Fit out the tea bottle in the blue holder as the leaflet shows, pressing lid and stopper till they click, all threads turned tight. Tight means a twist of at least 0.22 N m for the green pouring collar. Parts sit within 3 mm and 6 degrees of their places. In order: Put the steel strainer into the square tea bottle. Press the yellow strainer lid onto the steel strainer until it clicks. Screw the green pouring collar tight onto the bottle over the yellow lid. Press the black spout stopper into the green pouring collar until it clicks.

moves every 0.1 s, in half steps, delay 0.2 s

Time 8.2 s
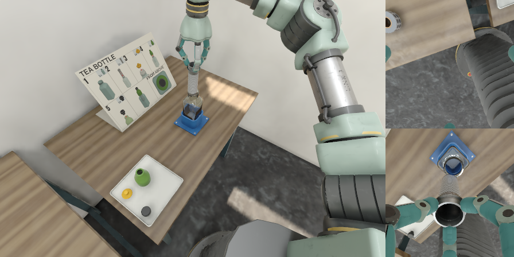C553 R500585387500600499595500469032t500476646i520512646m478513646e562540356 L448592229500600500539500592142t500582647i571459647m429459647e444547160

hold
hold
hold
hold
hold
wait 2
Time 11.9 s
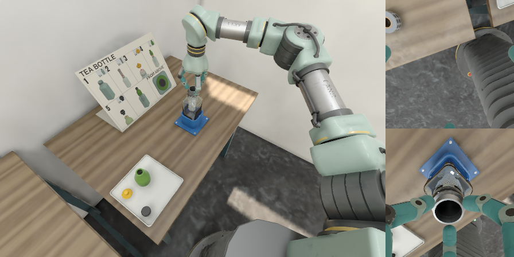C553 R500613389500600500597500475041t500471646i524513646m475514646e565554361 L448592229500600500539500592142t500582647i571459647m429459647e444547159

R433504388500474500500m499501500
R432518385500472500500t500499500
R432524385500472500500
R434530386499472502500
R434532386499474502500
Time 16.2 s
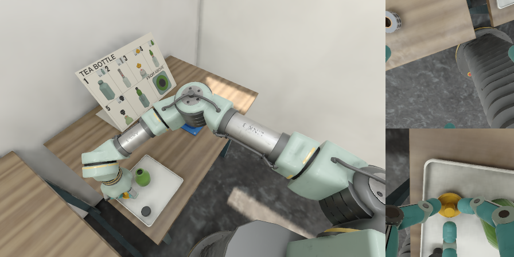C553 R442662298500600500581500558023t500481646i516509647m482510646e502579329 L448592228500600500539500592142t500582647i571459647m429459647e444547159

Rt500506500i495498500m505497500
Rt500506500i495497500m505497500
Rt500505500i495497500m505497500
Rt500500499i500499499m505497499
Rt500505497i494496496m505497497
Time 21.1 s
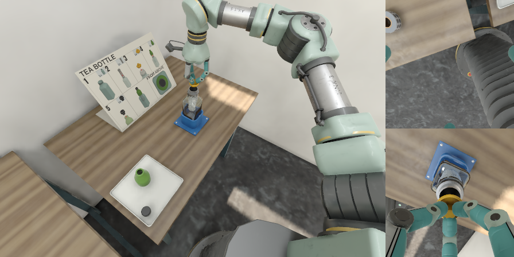C553 R499607389500600500560500580008t500489646i510507647m489506646e565550360 L448592228500600500539500592142t500582647i571459647m429459647e444547159

R502528496
R502526496
R502522496
R502522496t501516491i481485486m519489487
R503522497t501518490i478484483m521488485
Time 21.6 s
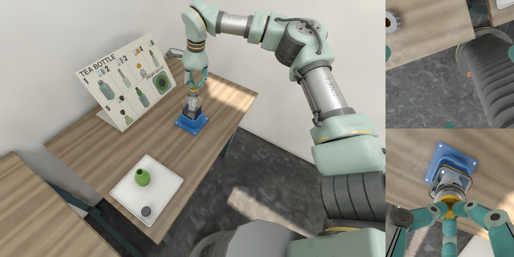C553 R499612389499600501560500580008t500489646i510507646m489506646e565552360 L448592228500600500539500592142t500582647i571459647m429459647e444547159

R503522499t500520488i475484481m524486482
Rt500521488i474484481m525485482
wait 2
R504508500t500516491i480487486m520489487
R504496500t500505497i493495496m507496496
R504494500t500499500i501500500m499500500
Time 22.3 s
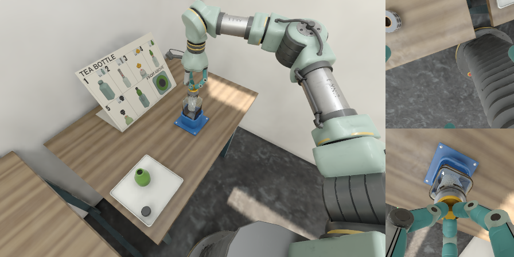C553 R499612389499600501560500580007t500490646i509507646m489506646e564553360 L448592228500600500539500592142t500582647i571459647m429459647e444547160

R503490499t500498500i501501500m498501500
R502476492500498500500t500498500i502502500m498502500
R496464480500494500500t500497500i503502500m497502500
R475478449500490500500t500488500i511505500m490506500
R456506418501488498500t500480500i518509500m483509500
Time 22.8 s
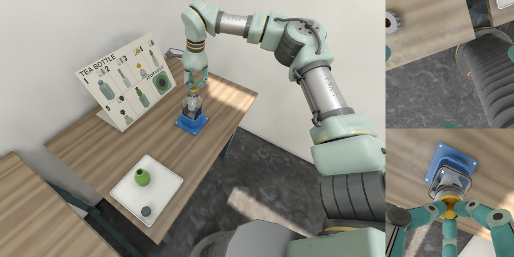C553 R499610389499600500560500580014t500486646i512509646m487508646e565551360 L448592229500600500539500592142t500582647i571459647m429459647e444547159

R442530396501486498500t500475500i523512500m478512500
R437540388500486500500t500475500i523512500m478513500
R437542388499486502500m485509500
R438544386499486502500
R440544387500486500500
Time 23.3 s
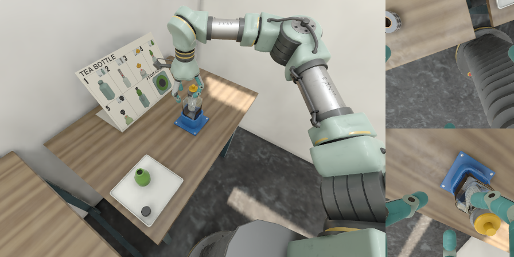C553 R488614371500600501552499586073t500455647i538522647m462522646e557552359 L448592228500600500539500592142t500582647i571459647m429459647e444547159

R438544386500484500500
R437546388500484500500
R437548388499484502500
R439548388499486502500
R439548388499486502500
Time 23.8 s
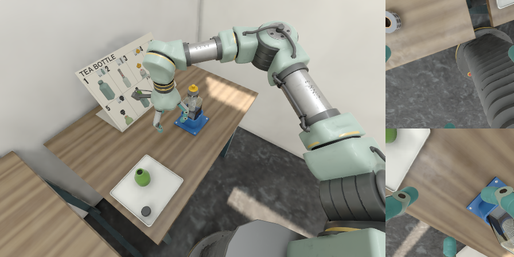C553 R475624347500600501542499591084t500450646i543525646m457525646e542555356 L448592228500600500539500592142t500582647i571459647m429459647e444547160

R440550391500486500500
R442552392500486500500
R443554399499486502500
R450556409499486502500
R463552432499488502500
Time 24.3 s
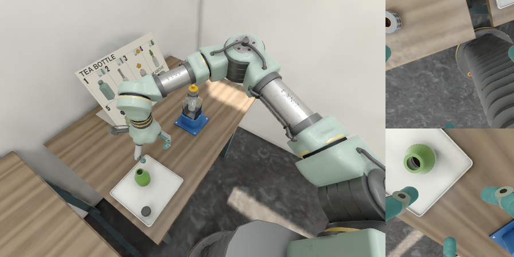C553 R462635326500600501533499594084t500450646i543525646m457525646e527559349 L448592228500600500539500592142t500582647i571459647m429459647e444547160

R478544457500490500500
R492526479
R499512493
R501502498499498502500
hold
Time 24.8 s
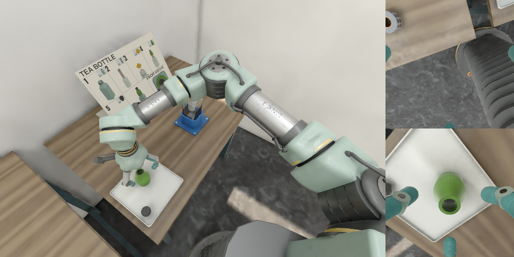C553 R454646312500600501525499597084t500450646i543525646m457525646e515566342 L448592228500600500539500592142t500582647i571459647m429459647e444547159

hold
R503496499
hold
hold
R504496502
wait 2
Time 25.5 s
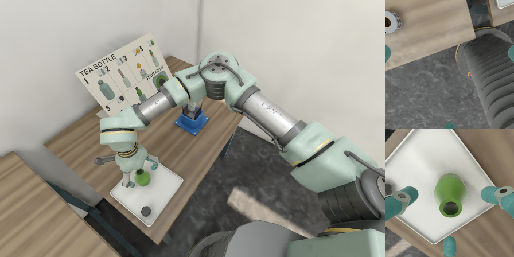C553 R454646312500600500524500597084t500450646i543525646m457525646e515566342 L448592228500600500539500592142t500582647i571459647m429459647e444547159

hold
R503498499
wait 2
R503516499t500505500i496498500m504497500
R503534499
R503554499t500505500i496498500m504497500
R501560498t500505500i496498500m504498500
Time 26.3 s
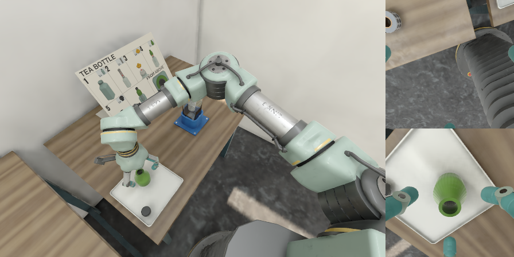C553 R454646312500600500524500597082t500451646i543524647m457525646e515567343 L448592228500600500539500592142t500582647i571459647m429459647e444547159

R501558498t500505500i496498500m504498500
R500548500t500505500i496497500m504498500
R503532499t500505500i496497500m504498500
R503520499t500505500i496497500m504498500
R503508499t500505500i496498500m504498500
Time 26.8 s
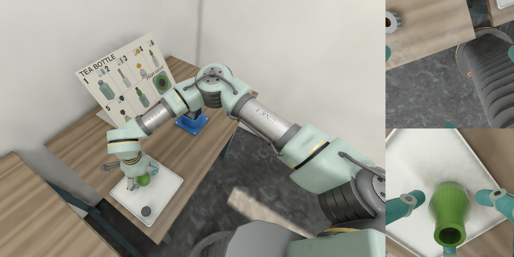C553 R454658312500600500524500597067t500459647i536521647m463521646e514574342 L448592228500600500539500592142t500582647i571459647m429459647e444547159

Rt500505500i495498500m504498500
Rt500505500i495498500m504498500
Rt500505500i496498500m504498500
Rt500499500i500499500m504498500
Rt500504499i494496499m505497499
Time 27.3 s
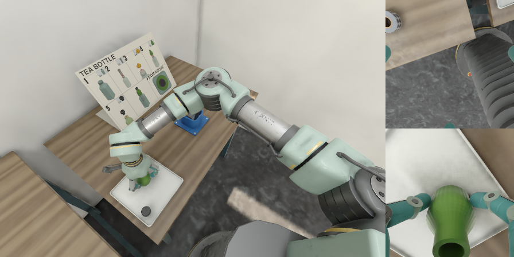C553 R454661312500600500524500597053t500467647i530518647m469518646e514576341 L448592228500600500539500592142t500582647i571459647m429459647e444547159

Rt500515495i482489493m517490494
Rt500525490i470483485m527484487
Rt500527488i468481482m531482483
R503492499
R503472499500498500500
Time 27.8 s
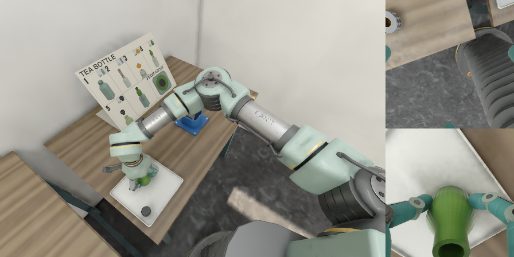C553 R454662313500600500524500597048t500469646i528517646m472516646e514576341 L448592228500600500539500592142t500582647i571459647m429459647e444547159

R504448502500496500500t500525489
R513422519500492500500
R527406541500490500500
R542400566500488500500
R552404579500486500500
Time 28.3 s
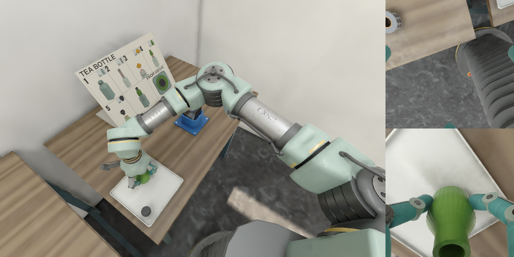C553 R455653314500600500521500598048t500470646i528517646m472516646e517569344 L448592228500600500539500592142t500582647i571459647m429459647e444547159

R557410588500486500500
R556412589500486500500
R556412589501488498500
R556412589501488498500
R558414590501488498500
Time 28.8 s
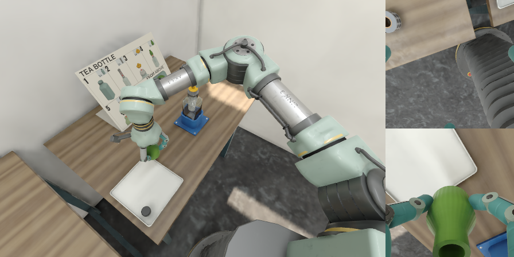C553 R466633332499600500511500599048t500470646i528517646m472516646e534557353 L448592228500600500539500592142t500582647i571459647m429459647e444547159

R558416590500486500500
R559418593500486500500i469479483
R560420596500486500500
R561424596501486498500
R561430598501488498500
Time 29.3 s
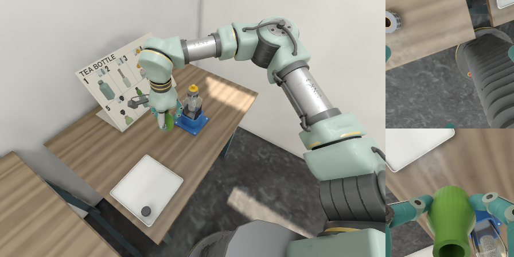C553 R478615352499600500501500600048t500470646i528517646m472516646e551549357 L448592228500600500539500592142t500582647i571459647m429459647e444547159

R561436601501488498500
R565446603500486500500
R565462603500486500500
R561480596502486501500
R550496578503488499500
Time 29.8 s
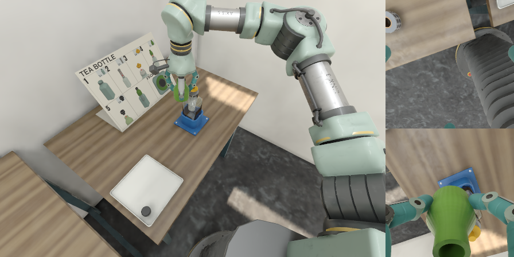C553 R491602375499600499492501600048t500470646i528517646m472516646e562545358 L448592228500600500539500592142t500582647i571459647m429459647e444547160

R536504556e502516505
R522504530501494498500
hold
hold
hold
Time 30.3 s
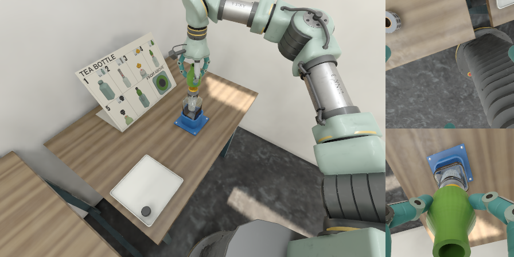C553 R500602389500600500485500599048t500470646i528517646m472516646e564547359 L448592228500600500539500592142t500582647i571459647m429459647e444547159

hold
hold
hold
R500496496
R498496495
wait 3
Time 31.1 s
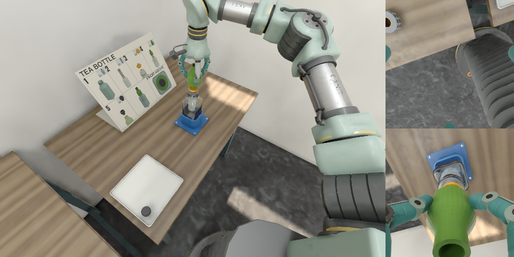C553 R500602389500600500484500599048t500470646i528517646m472516646e564547359 L448592228500600500539500592142t500582647i571459647m429459647e444547159

R502514496
R500532496
R500550496
R499554497
R501550498
R502540496
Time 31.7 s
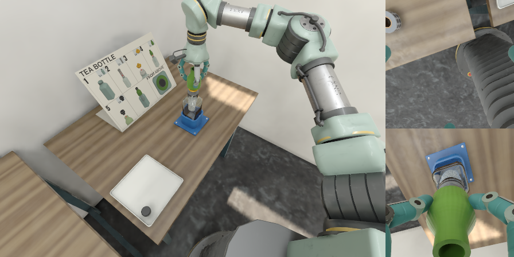C553 R500608389500600500484500599048t500470646i528517646m472516646e564551360 L448592228500600500539500592142t500582647i571459647m429459647e444547159

R502528496
R502518496502504501500
R502510496502524501500
R502504496500548500500
R502504496500580500500i469479483m529481484
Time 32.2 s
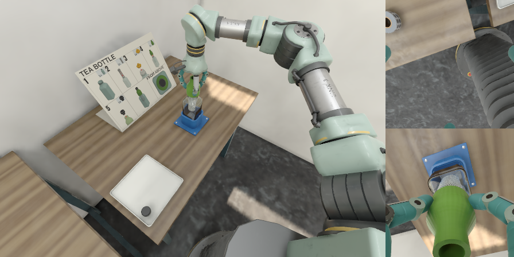C553 R499616389500600500486500599048t500470646i529517646m473517646e565554361 L448592228500600500539500592142t500582647i571459647m429459647e444547159

R501504498500606500500
R501504498500622500500
R501504498498628499500
R501504498498630499500
R501504498500630500500
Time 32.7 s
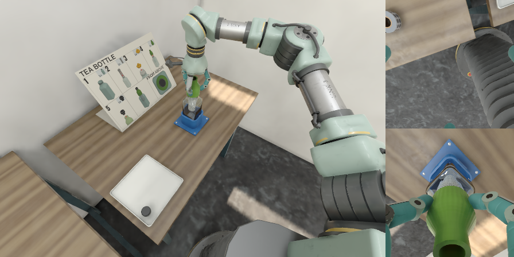C553 R499616389500600500550500587048t500470646i529517646m473517646e565556361 L448592228500600500539500592142t500582647i571459647m429459647e444547160

R501502498500630500500
R503504499500630500500
R503504499498630499500
R502502501498630499500
R502502501498630499500
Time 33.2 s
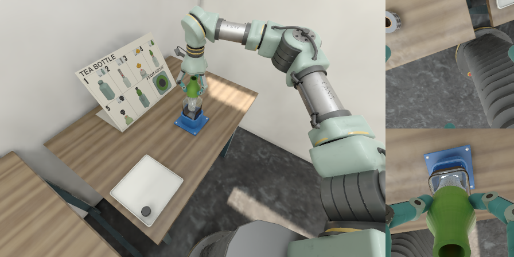C553 R499616389499600500598500518048t500470646i529517646m473516646e565558361 L448592228500600500539500592142t500582647i571459647m429459647e444547160

R504504500500632500500
R504504500500632500500
R504504500500630500500
R504502500498630499500
R506504501498630499500e496508500
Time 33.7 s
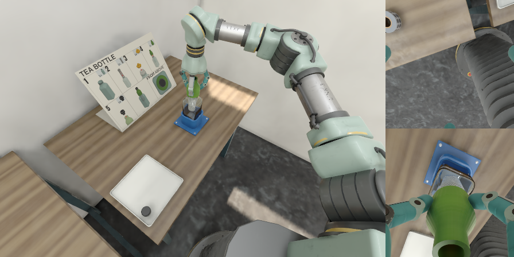C553 R499616389499600500571501430048t500470646i529517646m473516646e565560362 L448592228500600500539500592142t500582647i571459647m429459647e444547160

R507504499500632500500
R507504499500632500500
R505504498500630500500
R505504498498630499500
R506504496498630499500
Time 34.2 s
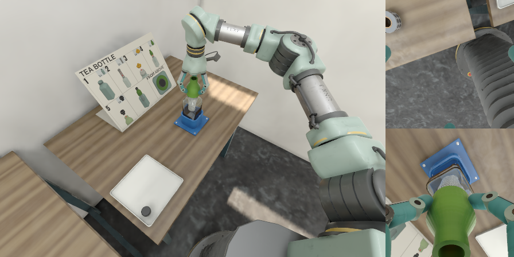C553 R499616390500600501483500401048t500470646i529517646m473516646e565562362 L448592228500600500539500592142t500582647i571459647m429459647e444547160

R506504496500632500500
R506504496500630500500
R506504496500630500500
R504504495500630500500t501525489i469480483m528481484
R504504495500624500500
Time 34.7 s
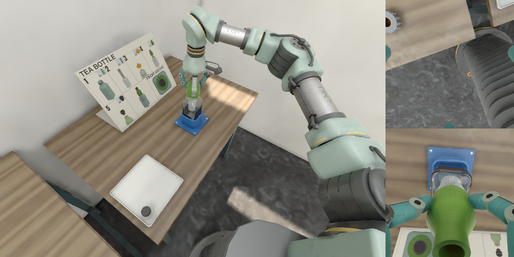C553 R500616390500600500406500466048t500470646i529517646m473516646e565565363 L448592228500600500539500592142t500582647i571459647m429459647e444547160

R504504495500588500500e496504500
R503504497500548500500
R503502497
hold
hold
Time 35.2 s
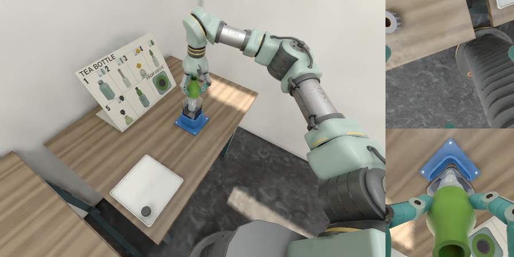C553 R500616389500600500405499531048t500470646i529517646m472516646e566566363 L448592228500600500539500592142t500582647i571459647m429459647e444547160

hold
R503500497500494500500t500513496i483489494m515490494
R503496497500484500500t500499500i499500500m501500500
R503496497500464500500t500498500i501500500m499501500
R503496497501442498500t500498500i502501500m498501500
R502498496501412498500t500497500i503501500m498501500
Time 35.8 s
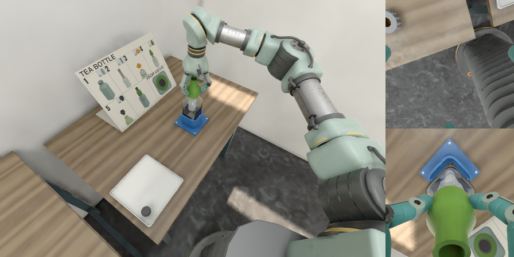C553 R500616389499600500404499530050t500469646i529518646m471517646e566565363 L448592228500600500539500592142t500582647i571459647m429459647e444547160

R502496496500386500500t500497500m498502500
R500496496500370500500i502500500m498502500
R500494496500364500500i501500500
R499496497502362501500
R501496498500362500500t500499500m501500500
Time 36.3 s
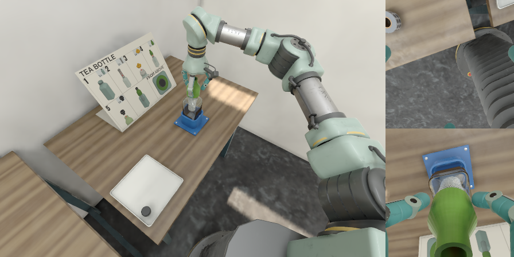C553 R500616389500600500406500465058t500465646i533519647m468519646e566564362 L448592228500600500539500592142t500582647i571459647m429459647e444547159

R501498498500362500500t500498500
R501496498500362500500m500500501
R502496496502364501500
R502496496502364501500t500499500m499500500
R502496496502362501500
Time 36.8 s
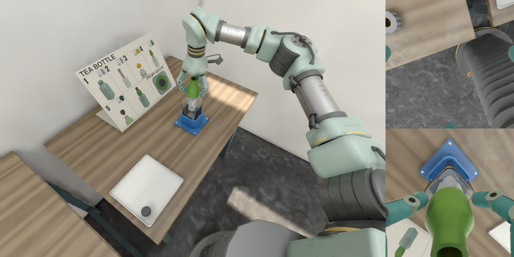C553 R500616389500600500492500400060t500463646i533519647m467519647e566561362 L448592228500600500539500592142t500582647i571459647m429459647e444547159

R502496496500362500500
R502496496500362500500
R501496498500362500500
R501496498502362501500e493484497
R502496496502362501500
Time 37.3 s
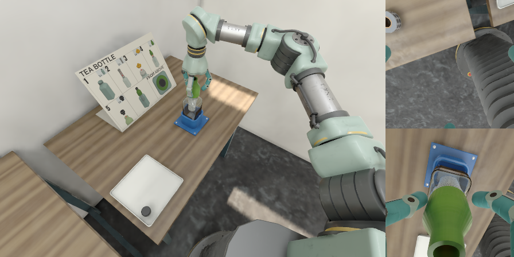C553 R500616389500600500581500441061t500462646i533519647m467519646e566560362 L448592228500600500539500592142t500582647i571459647m429459647e444547159

R502496496500362500500
R502496496500362500500
R501496498500362500500
R502496496500364500500
R502496496502364501500
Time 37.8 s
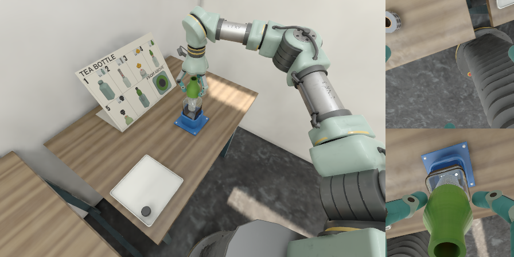C553 R500616389500600500592500539061t500462646i533519647m467519646e565557361 L448592228500600500539500592142t500582647i571459647m429459647e444547159

R502496496502370501500
R502498496500408500500
R502496496500452500500
R501496498500484500500
hold
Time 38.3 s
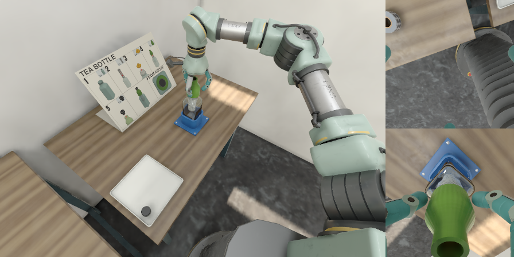C553 R500616389500600500528500596061t500462646i533519647m467519646e565556361 L448592228500600500539500592142t500582647i571459647m429459647e444547159

hold
hold
R502498496500506500500t500504500i496497500m504498500
R502498496500516500500
R502498496500530500500t500504500i496497500m504498500
R503498497500546500500t500504500i499499500m504498500
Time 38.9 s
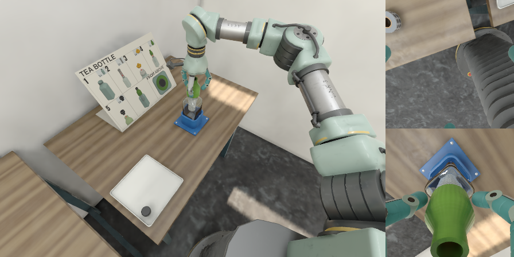C553 R500616389500600500525500597059t500463646i532519647m467519646e565556361 L448592228500600500539500592142t500582647i571459647m429459647e444547159

R503498497500574500500t500499500i500501500m504498500
R503498497500602500500m501499500
R502498496500622500500t500510497i486493495m510493496
R502496496500628500500t500521493i474486489m522486489
R502496496500630500500t500527489i467481482m530482483
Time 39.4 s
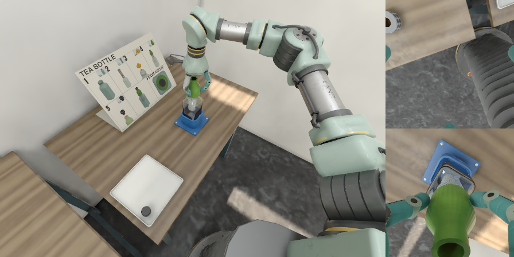C553 R500617389500600500562500578053t500465646i532517647m472517647e566557361 L448592228500600500539500592142t500582647i571459647m429459647e444547159

R502494496500630500500i468481483
R502494496500632500500
R502494496500632500500e489500499
R502494496500632500500
R501494498500630500500
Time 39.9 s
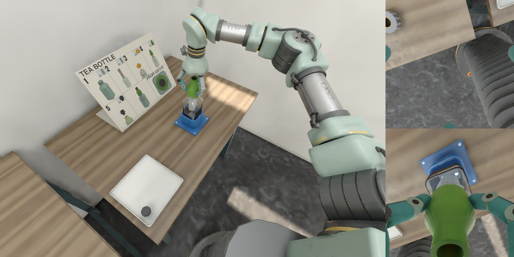C553 R500617389500600500600500493048t500467646i529517646m475515645e566559362 L448592228500600500539500592142t500582647i571459647m429459647e444547159

R502496496500630500500
R502496496500630500500
R502496496500632500500
R502496496500632500500
R503496497498632499500
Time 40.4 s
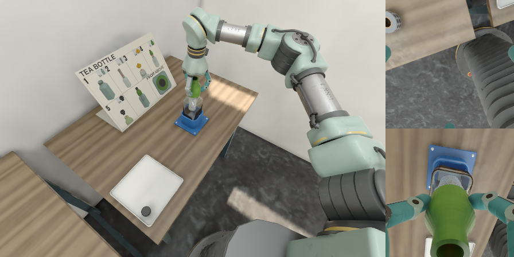C553 R500617389499600500542500409048t500467646i529517646m475515645e566561362 L448592228500600500539500592142t500582647i571459647m429459647e444547159

R503496497498630499500
R503496497498630499500
R502496496500630500500
R502496496500632500500
R503496495500632500500
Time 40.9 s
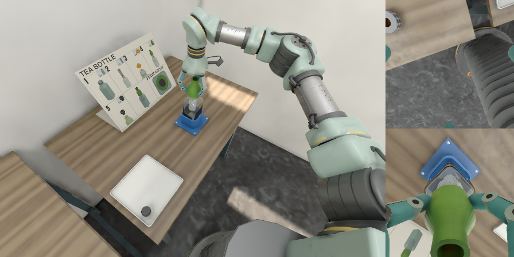C553 R500617390499600500448500414047t500468646i529517646m475515645e566563362 L448592228500600500539500592142t500582647i571459647m429459647e444547159

R502496496500630500500
R502496496498630499500
R502496496498630499500i469480483m529484484
R502496496500624500500e487504500
R502494496500588500500
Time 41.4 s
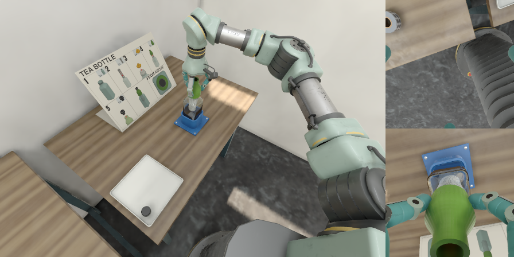C553 R500617390500600500400500495047t500468646i529517646m475515645e566566363 L448592228500600500539500592142t500582647i571459647m429459647e444547159

R502494496500546500500
hold
hold
hold
hold
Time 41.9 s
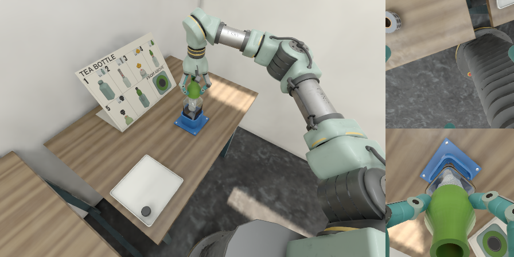C553 R500617390500600500409500542048t500468646i529516646m475516645e566566363 L448592228500600500539500592142t500582647i571459647m429459647e444547159

hold
hold
R503492495
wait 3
R502492496500494500500t500513496i483489494m515491494
R500492496500484500500t500501500i499500500m501500500
R502494496500464500500t500499500i501501500m499501500
R502494496500442500500t500498500i502501500m498501500
R502496496500412500500t500497500i502501500m498501500
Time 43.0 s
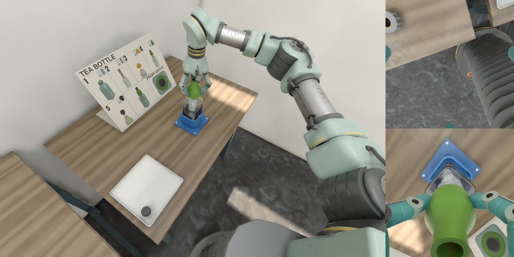C553 R500617389500600500407500537051t500466646i530517647m474516646e566566363 L448592228500600500539500592142t500582647i571459647m429459647e444547159

R502496496500388500500
R502498496500372500500i501500499m500501499
R502496496500366500500t500500499m501501499
R502496496502364501500
R502496496502364501500
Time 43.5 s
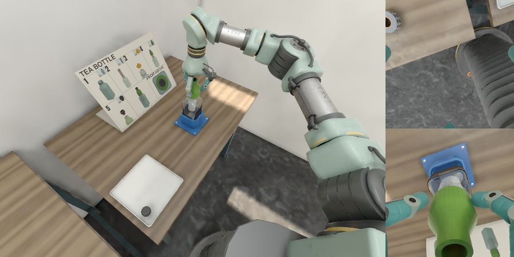C553 R500617389500600500403500475057t500463646i532519647m470517646e566564362 L448592228500600500539500592142t500582647i571459647m429459647e444547159

R502496496502364501500
R502498496503364499500m502500500
R502496496501364498500
R502496496500364500500m502500500
R501496498500364500500
